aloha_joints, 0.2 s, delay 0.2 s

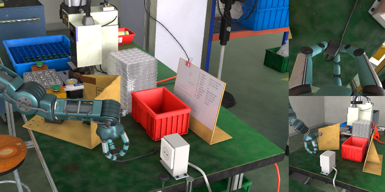R joints 33 51 42 42 -105 56, 599 -223 62, 25 3 -97, 4 -100 -2, 33, tips 0 -38 156, 15 8 154, -17 10 154. Torso joints 657. Camera 142 -1334 885, 40 80 -44, 90 -44 3
[0.575, 0.896, 0.726, 0.735, -1.832, 0.983, 0.22, 0.000, -0.038, 0.156, 0.015, 0.008, 0.154, -0.017, 0.010, 0.154, 0.657]

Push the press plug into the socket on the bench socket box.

[0.579, 0.995, 0.647, 0.561, -1.926, 0.504, 0.12, 0.000, -0.013, 0.149, -0.003, -0.002, 0.143, -0.006, 0.003, 0.149, 0.657]
